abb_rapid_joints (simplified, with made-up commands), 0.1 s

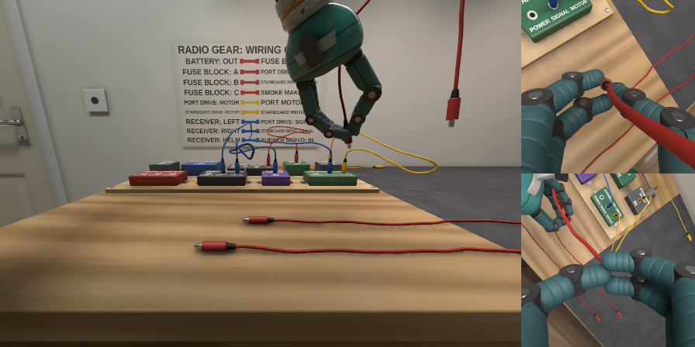R joints 146 85 -69 106 113 -101 89, 450 -219 364, 40 13 -91, 81 -51 28, 0, tips 0 -6 129, 12 3 130, -12 4 130. L joints 123 42 -75 108 -95 60 -26, 461 -130 135, 25 -50 -83, -61 -74 27, 0, tips 0 8 145, 12 -12 147, -12 -2 144. Torso joints 396. Base. Head 0 13. Camera 190 0 125, 98 0 -22, 0 -100 0
T_ROB_R: MoveAbsJ [146.3,85.3,-69.4,106.1,113.4,-100.7,89.0], v10, fine, tool0;
T_ROB_R: g_MoveTo 0.0;
T_ROB_R: Set_thumb [0.0,-6.5,129.0];
T_ROB_R: Set_index [11.5,2.9,130.1];
T_ROB_R: Set_middle [-11.5,3.7,130.3];
T_ROB_L: MoveAbsJ [123.2,42.0,-75.1,108.4,-95.4,60.3,-26.4], v10, fine, tool0;
T_ROB_L: g_MoveTo 0.0;
T_ROB_L: Set_thumb [0.0,7.9,144.6];
T_ROB_L: Set_index [11.5,-11.7,147.5];
T_ROB_L: Set_middle [-11.5,-2.2,143.9];
Set_torso [395.9];
Set_base [0.0,0.0,0.0];
Set_head [0.0,12.5];

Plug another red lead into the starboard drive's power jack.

T_ROB_R: MoveAbsJ [147.5,85.5,-69.3,102.8,113.7,-102.8,93.6], v150, fine, tool0;
T_ROB_R: Set_thumb [0.0,-2.5,126.4];
T_ROB_R: Set_index [11.5,0.6,128.5];
T_ROB_R: Set_middle [-11.5,0.5,128.5];
T_ROB_L: MoveAbsJ [126.3,41.0,-74.1,104.2,-91.2,64.5,-28.5], v200, fine, tool0;
T_ROB_L: Set_thumb [0.0,-0.7,140.3];
T_ROB_L: Set_index [11.5,1.2,142.5];
T_ROB_L: Set_middle [-11.5,-1.1,143.7];
Set_base [-0.1,0.1,0.0];
